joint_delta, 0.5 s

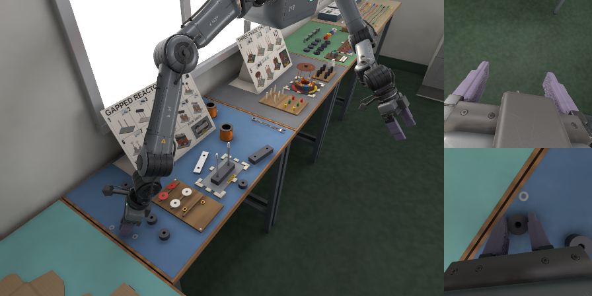R joints 3 76 -64 46 -38 -2 14, 67 -849 20, -28 -38 -88, -80 60 0, 33. L joints 34 16 -68 94 19 -75 51, 563 0 175, 71 0 -71, 0 -100 0, 94. Torso joints 545. Base. Camera 647 -1016 799, -52 54 -66, 73 68 -1

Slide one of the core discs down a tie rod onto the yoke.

R477545508565499495537494 L500499500499500500500500
